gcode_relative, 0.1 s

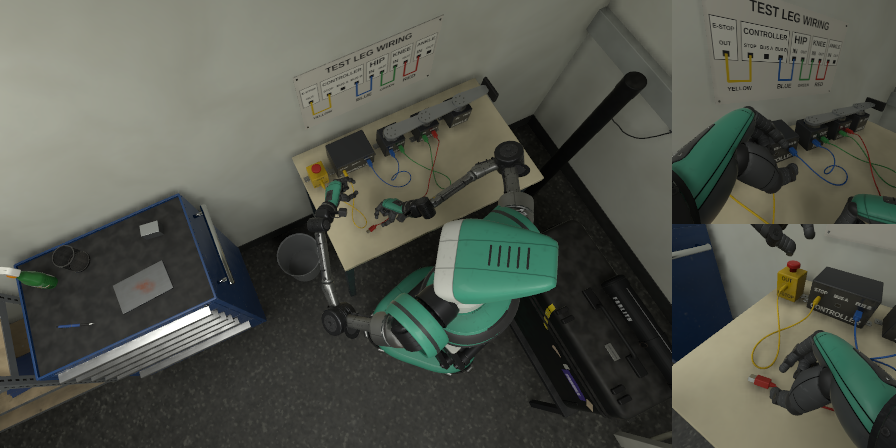R 407 -19 63, 2 51 -86, 100 -7 -1, 12, tips 15 28 125, 15 67 126, 7 43 74, -10 40 66, -21 39 60. L 534 2 203, -16 -75 -64, -84 44 -31, 13, tips 15 -27 124, 15 -67 125, 6 -43 74, -10 -40 66, -22 -39 60. Base. Camera 61 390 1620, 28 -16 -95, -66 -75 -6

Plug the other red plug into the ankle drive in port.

T1 G91 G1 X0.2 Y1.5 Z-1.8 A0.0 B0.0 C0.0 S14.9
T1 M100 (thumb) -0.2 -3.1 0.0
T1 M100 (index) 0.1 1.9 0.4
T2 G91 G1 X0.0 Y0.0 Z0.0 A0.0 B0.0 C0.0 S12.6
